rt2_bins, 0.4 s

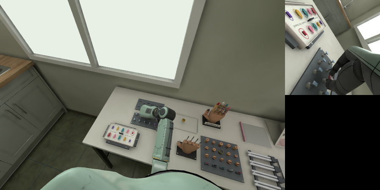R 485 364 44, 33 22 -92, -35 93 10, 4, tips 19 39 148, 21 72 150, 8 52 85, -13 49 75. Base. Head 41 49. Camera 89 52 847, 50 44 -75, 66 -75 0

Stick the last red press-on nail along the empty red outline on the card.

0 127 128 136 125 132 128 253 128 128 128 128 128 128 128 128 128 128 128 128 128 128 128 128 128
